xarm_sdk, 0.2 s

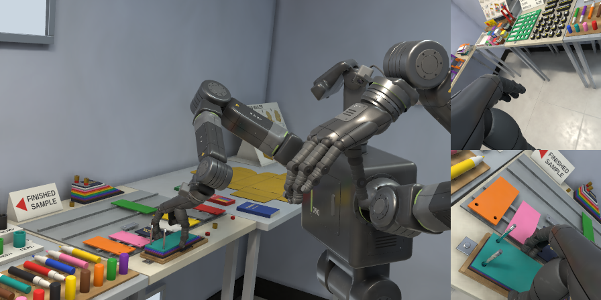R 446 -155 38, 0 0 -100, 67 -74 0, 58, tips 15 10 124, 24 83 125, 7 83 125, -10 43 56, -22 42 51. L 381 494 354, 0 0 -100, -100 0 0, 96, tips 15 12 123, 21 -106 124, 4 -106 125, -13 -107 122, -28 -104 102. Base. Camera 788 1195 556, -32 -93 -19, -95 31 10
right.set_servo_cartesian([445.9, -154.5, 37.7, 179.9, 0.2, 42.1])
right.set_gripper_position(515)
right.move_thumb(14.7, 9.9, 124.2)
right.move_index(23.8, 82.9, 125.3)
right.move_middle(7.0, 83.2, 125.4)
right.move_ring(-10.3, 42.7, 55.7)
right.move_little(-21.9, 41.7, 50.7)
left.set_servo_cartesian([381.5, 494.5, 353.9, 179.9, -0.1, -90.0])
left.set_gripper_position(850)
left.move_thumb(15.0, 12.0, 123.1)
left.move_index(21.1, -105.6, 124.2)
left.move_middle(4.0, -106.2, 125.3)
left.move_ring(-12.6, -106.9, 121.5)
left.move_little(-28.2, -104.4, 102.2)
base.move(0.0, 0.0, 0.0)

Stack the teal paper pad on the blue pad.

right.set_servo_cartesian([445.8, -154.6, 38.0, 179.9, 0.2, 42.1])
right.set_gripper_position(554)
right.move_thumb(14.8, 8.4, 124.2)
right.move_index(23.8, 84.7, 125.2)
right.move_middle(7.0, 85.0, 125.4)
right.move_ring(-10.3, 41.7, 57.7)
right.move_little(-21.9, 40.7, 51.7)
left.set_servo_cartesian([381.5, 494.4, 353.9, 180.0, -0.1, -90.0])
